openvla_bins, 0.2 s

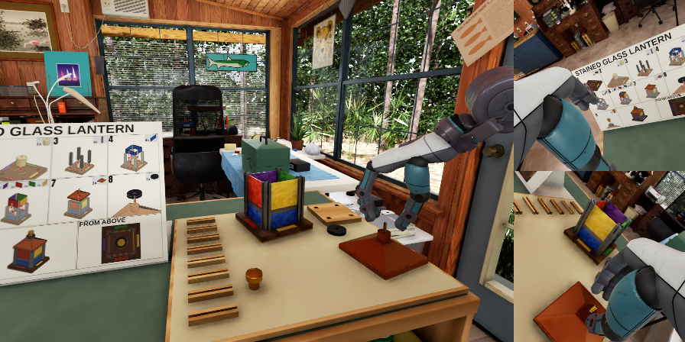R 249 85 511, -4 96 29, -71 -23 67, 32, tips 21 32 153, 33 84 155, 9 84 155. L -364 -102 241, 0 97 26, 57 21 -79, 119, tips 22 14 152, 30 -130 154, 6 -130 154. Base. Camera 311, 0 -97 -26

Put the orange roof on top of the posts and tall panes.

128 143 132 128 128 128 47 128 129 128 128 126 128 128 126 128 128 128 128 128 128 128 255 128 128 128 128 128 128 128 128 128 128 128 128
